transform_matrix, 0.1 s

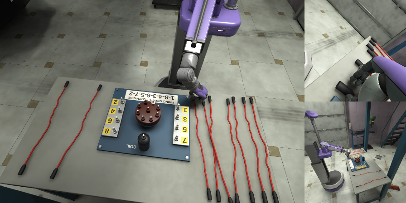R 489 8 9, 1 -6 -100, -16 98 -6, 27, tips 15 27 122, 24 69 123, 6 69 123, -8 31 78, -18 32 70. Base. Camera 1114 -183 823, -57 -5 -82, -12 99 2
matrix: -0.987 -0.162 0.009 0.489 -0.162 0.985 -0.060 0.008 0.001 -0.061 -0.998 0.009; gripper: 0.027; thumb: 0.015 0.027 0.122; index: 0.024 0.069 0.123; middle: 0.006 0.069 0.123; ring: -0.008 0.031 0.078; little: -0.018 0.032 0.070
base: 0.000 0.000 0.000

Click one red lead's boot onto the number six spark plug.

matrix: -0.987 -0.162 0.009 0.489 -0.162 0.985 -0.061 0.007 0.001 -0.061 -0.998 0.003; index: 0.025 0.070 0.123; little: -0.018 0.032 0.071
